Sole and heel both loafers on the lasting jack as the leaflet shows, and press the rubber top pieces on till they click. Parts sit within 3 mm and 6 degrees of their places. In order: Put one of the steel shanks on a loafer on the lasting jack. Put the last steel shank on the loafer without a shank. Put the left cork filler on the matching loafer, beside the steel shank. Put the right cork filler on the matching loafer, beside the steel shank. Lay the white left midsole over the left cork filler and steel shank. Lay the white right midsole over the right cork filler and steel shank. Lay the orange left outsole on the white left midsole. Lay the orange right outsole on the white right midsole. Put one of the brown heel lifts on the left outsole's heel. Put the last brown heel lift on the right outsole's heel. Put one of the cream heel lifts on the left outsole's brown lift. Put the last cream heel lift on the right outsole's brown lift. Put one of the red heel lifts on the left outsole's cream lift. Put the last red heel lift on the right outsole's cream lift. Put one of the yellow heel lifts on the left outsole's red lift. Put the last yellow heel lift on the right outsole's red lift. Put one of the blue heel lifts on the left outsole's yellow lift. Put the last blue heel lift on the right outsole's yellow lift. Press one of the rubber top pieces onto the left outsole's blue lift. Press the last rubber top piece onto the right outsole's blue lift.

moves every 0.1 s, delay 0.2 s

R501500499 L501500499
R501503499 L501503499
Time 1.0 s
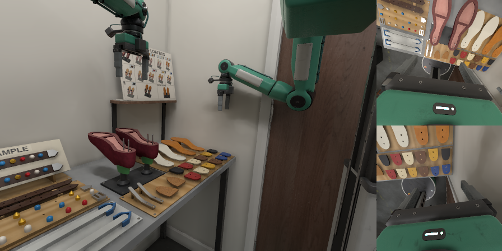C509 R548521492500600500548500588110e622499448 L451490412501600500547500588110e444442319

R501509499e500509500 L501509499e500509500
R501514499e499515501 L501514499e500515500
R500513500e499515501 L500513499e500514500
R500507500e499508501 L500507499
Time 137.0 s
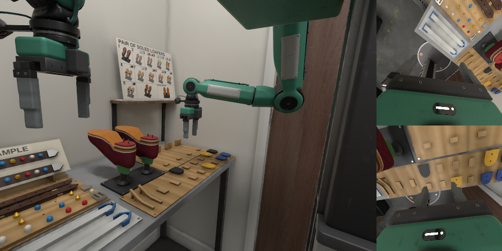C509 R507553448500600500555500583060e596498421 L442515331501600500507500600110e406456245

R531538512
R528534510
R524529508
R517520506
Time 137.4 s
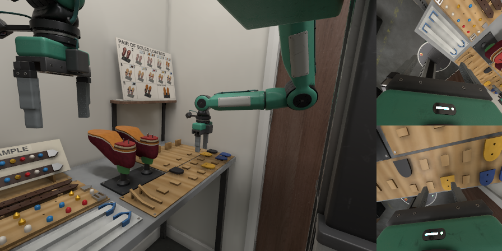C509 R520569453500600499556501583060e604496418 L442515331501600500507500600110e406456245

R510512504
R505506501
R502503500
hold
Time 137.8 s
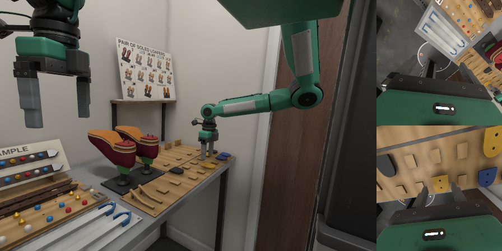C509 R525575455500600500556501583060e606495417 L442515331501600500507500600110e406456245

hold
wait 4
R501513500
R501524500
R501524500
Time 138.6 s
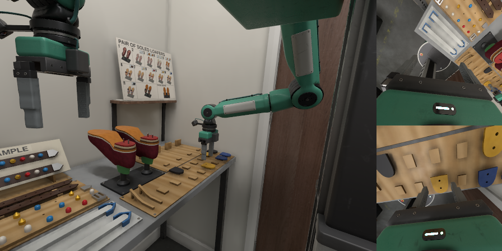C509 R525576455500600500556500583060e605495417 L442515331501600500507500600110e406456245

R500518500
R500510499
hold
hold
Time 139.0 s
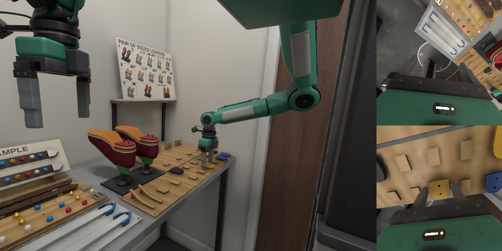C509 R525585455500600500556500583060e602497416 L442515331501600500507500600110e406456245

R501501500500500500480
R501501500
hold
hold
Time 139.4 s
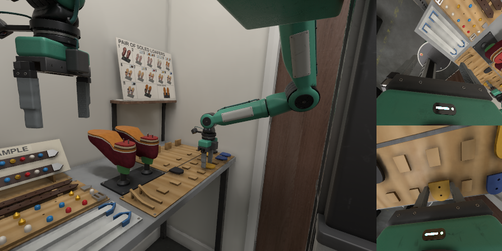C509 R525585455500600500556500583050e602497416 L442515331501600500507500600110e406456245

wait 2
R499485498
R496470497
R489462492
R481459486
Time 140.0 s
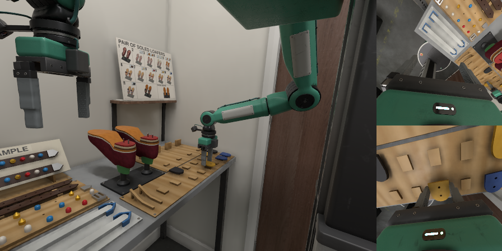C509 R525579455500600500556500583050e604496417 L442515331501600500507500600110e406456245

R476458484
R474458483
R475460483
R474460483
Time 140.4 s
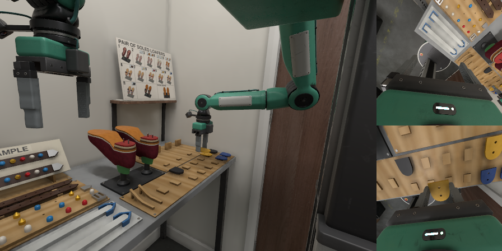C509 R516562450500600500556500583050e603496418 L442516331501600500507500600110e406456245

R473460481
R472463480
R468470478e464513498
R463478476
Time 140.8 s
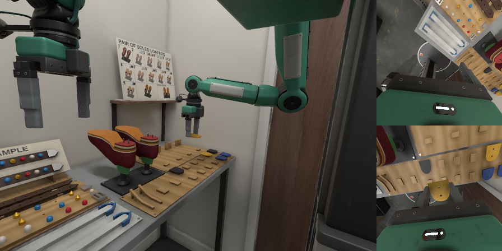C509 R502543441500600500556500583050e592500421 L442515331501600500507500600110e406456245

R459489473
R457497472
R457502471
R458503472
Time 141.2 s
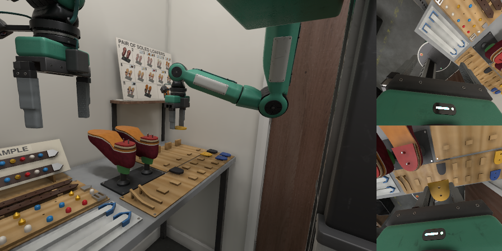C509 R484536430500600500556500583050e572506418 L442516331501600500507500600110e406456245

R458504472
R457504472
R457504472
R458503472
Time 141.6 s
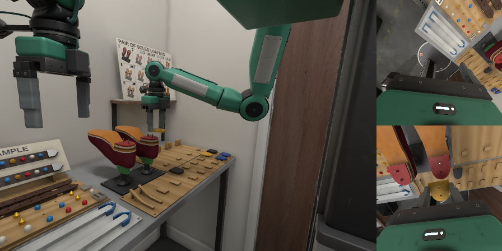C509 R464538419500600500556500583050e553508413 L442515331500600500507500600110e406456245

R463503475
R469503480500499501500
R479502486
R488501491
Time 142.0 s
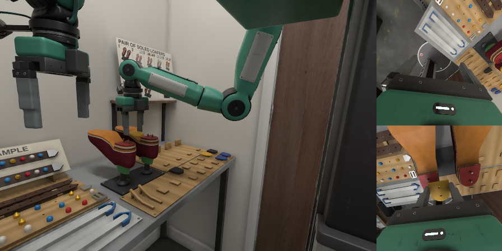C509 R447539408500600500555500583050e537507407 L442516331501600500507500600110e406456245

R495501496
hold
hold
hold
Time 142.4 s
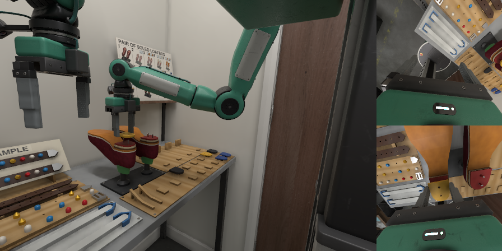C509 R443539406500600500555501583050e534507406 L442516331501600500507500600110e406456245

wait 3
R501504500500501500500
R501508500500502500500
R501508499
R501507499
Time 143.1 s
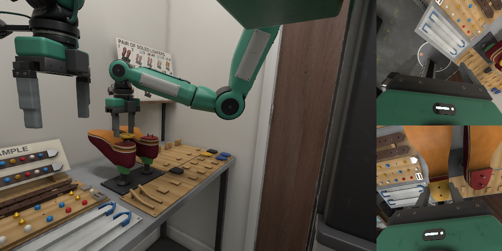C509 R443541406500600500556500583050e534507406 L442516331501600500507500600110e406456245

R501506500
R501506500
hold
hold
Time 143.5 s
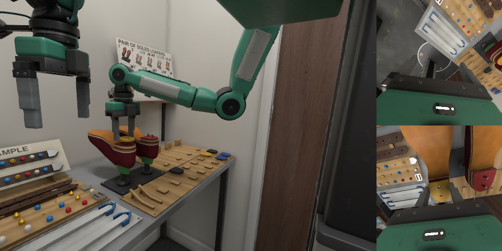C509 R443543406500600500557500582050e534507405 L442516331501600500507500600110e406456245

hold
R501505500
R501509500500500500510
hold
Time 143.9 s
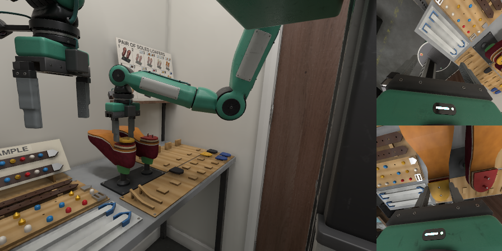C509 R443545406500600500557501582050e535507405 L442516331501600500507500600110e406456245

R501502500
hold
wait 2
R502487501
R504473503
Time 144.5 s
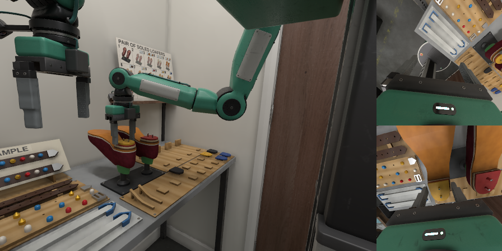C509 R443546406500600500557500582060e535507405 L442516331501600500507500600110e406456245

R511473511
R520481521
R528491531
R533498536
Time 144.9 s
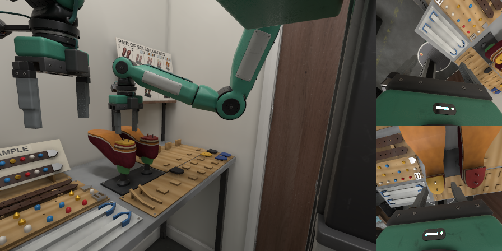C509 R448536411499600500557501582060e537507408 L442516331501600500507500600110e406456245

R536501539
R536500539
R535500539
R535501539
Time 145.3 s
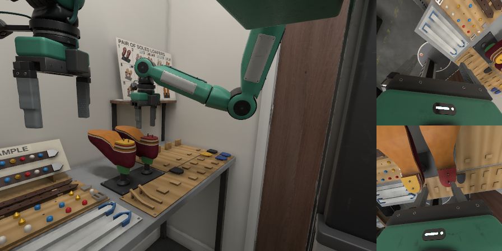C509 R461535425499600500557501582060e548507415 L442516331501600500507500600110e406456245

R536503540
R536505539
R534510538
R533515537
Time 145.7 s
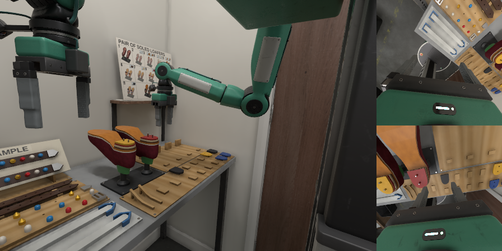C509 R477536442499600500557501582060e563505422 L442516331501600500507500600110e406456245

R533521536
R531525534
R530527533
R530527533
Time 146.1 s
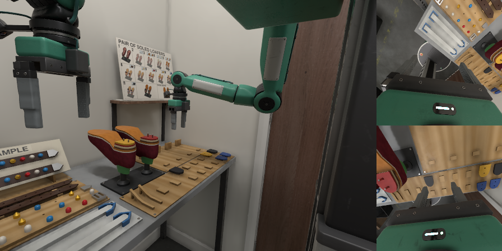C509 R492543458500600499557501582060e577501427 L442516331501600500507500600110e406456245

R530527533
R530527533
R531528533
R530527533
